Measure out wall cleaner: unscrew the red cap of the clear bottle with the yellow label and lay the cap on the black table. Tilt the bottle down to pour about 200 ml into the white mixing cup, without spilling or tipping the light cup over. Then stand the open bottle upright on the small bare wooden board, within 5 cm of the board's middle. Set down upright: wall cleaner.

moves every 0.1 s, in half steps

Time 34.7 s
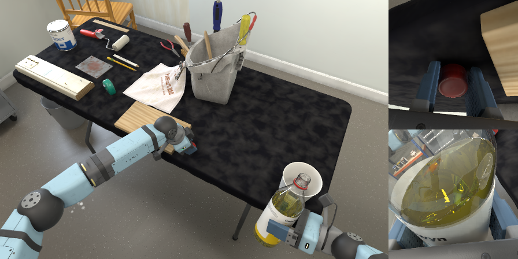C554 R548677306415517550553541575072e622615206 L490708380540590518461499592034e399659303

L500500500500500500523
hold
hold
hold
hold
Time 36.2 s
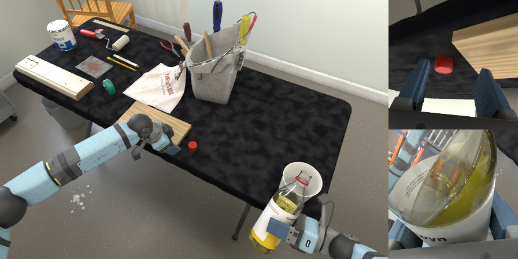C554 R547680305412511546540570559072e624614213 L472696376547586521460499592057e373656303

R496506496473500521500 L411466483502500493500
R496506496476500521500 L415468485502502493500
R497506497477500519500 L425470486502502493500
R499504499481500515500 L442478489501500496500
R499504499487500510500 L462484492501500496500
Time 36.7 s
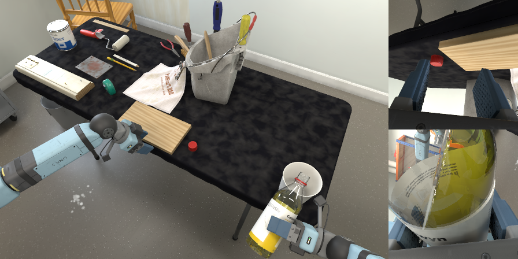C554 R546682304411505545525588541072e625613218 L451688372552583523460500592057e351655297

R499502499493500507500 L479490495
hold
hold
L500500500
hold
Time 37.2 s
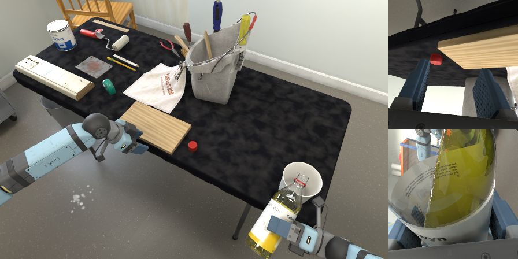C554 R546683304410504544523590538072e625614219 L448687372553582523461500592057e348655296

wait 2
L500500500
hold
L500500500
hold
L500500500
R500496500499500501500
R499498499493500507500 L500500500
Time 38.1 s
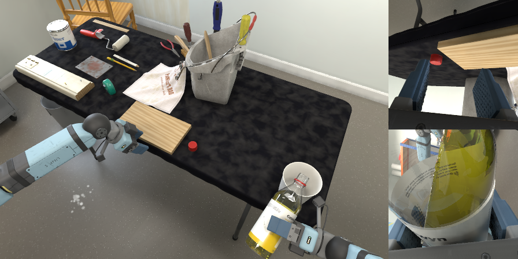C554 R546682304410504544523590538072e625614219 L448687372553582523461500592057e348655296

R499502499486502511500
R499504499483502514500
R499504499484500513500
R499500499487500513500
R499496499489500511500
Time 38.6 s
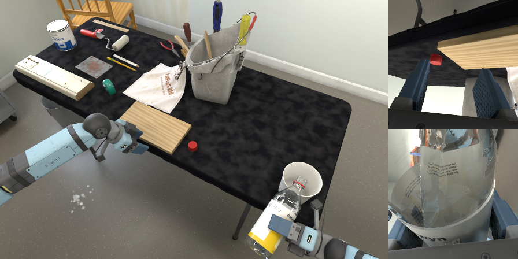C554 R546684303411499545512596525072e626614222 L449687372553582523461500592057e348655296

R499492499489500508500
R497486497489500508500
R497484497491500508500
R499486499493500507500
R500490500494500506500
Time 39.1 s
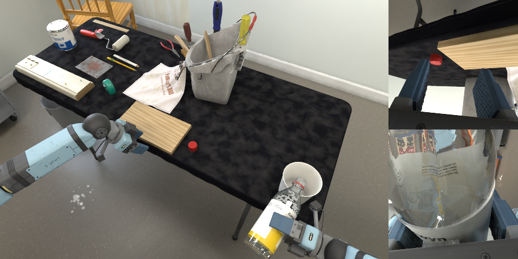C554 R545681303411497545504599515072e625612222 L448687372553582523461500592057e348655296

R500492500496500504500
R500492500497500503500
R499494499497500503500
R499494499
R500496500499500501500
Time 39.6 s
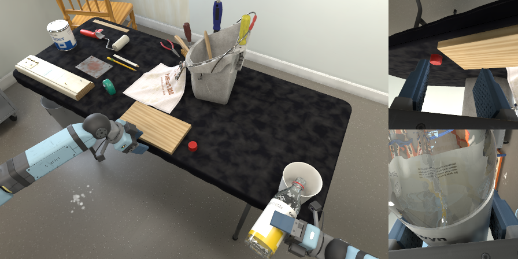C554 R545680303411496545501599511072e625611222 L449687372553582523461500592057e348655296

R500496500
hold
hold
R500496500499500501500
hold
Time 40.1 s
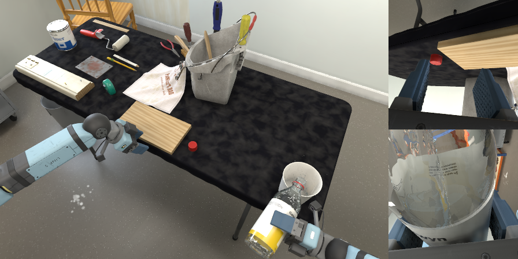C554 R545679303411496545501599510072e625611222 L448687372553582523461500592057e348655296

hold
R499496499500500503500
hold
R500496500
hold
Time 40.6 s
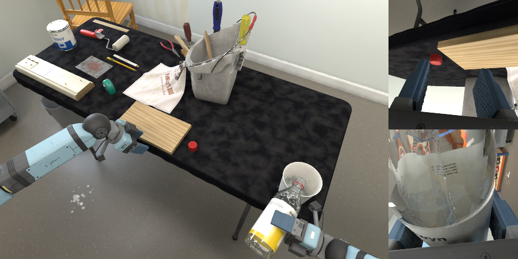C554 R545679303411495545499600510072e625611222 L448687372553582523461500592057e348655296

R500496500499500501500
hold
hold
R499496499500500500500
R499496499499500501500
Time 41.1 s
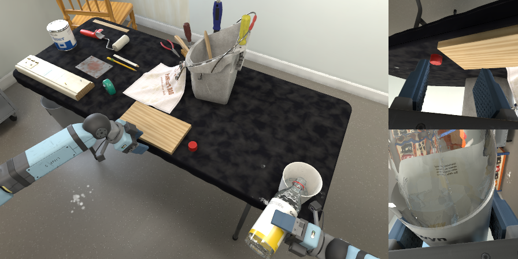C554 R545679303411495545499600509072e625611221 L449687372553582523461500592057e348655296

R500496500
hold
R500496500
R500496500499500501500
hold
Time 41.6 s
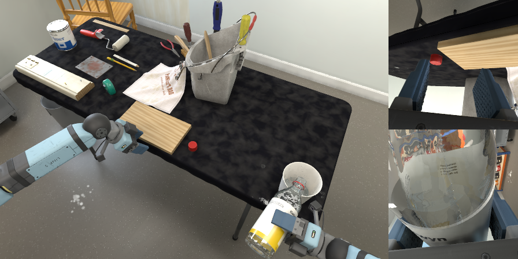C554 R545678303411494545498600508072e625611221 L448687372553582523461500592057e348655296

hold
R499496499499500501500
hold
hold
R499496501
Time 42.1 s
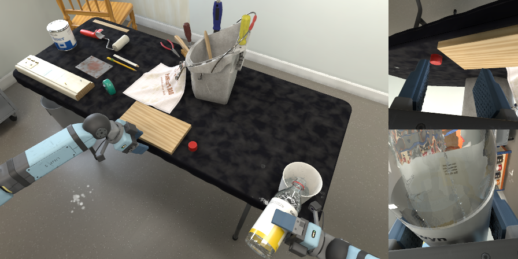C554 R545678303411494545497600507072e625610221 L448687372553582523461500592057e348655296

R500496500499500501500
R500496500
hold
hold
R500496500499500501500
